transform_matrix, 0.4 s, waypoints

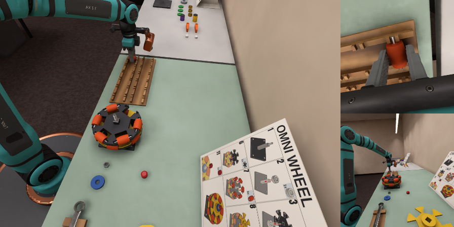R 407 515 30, 0 0 -100, 7 100 0, 29. Camera 590 -260 581, 3 60 -80, 100 2 5
matrix: -0.997 0.073 0.002 0.407 0.073 0.997 0.001 0.515 -0.002 0.001 -1.000 0.030; gripper: 0.029

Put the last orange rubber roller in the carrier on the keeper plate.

matrix: -0.997 0.076 -0.005 0.407 0.076 0.997 -0.001 0.515 0.005 -0.001 -1.000 0.038; gripper: 0.000
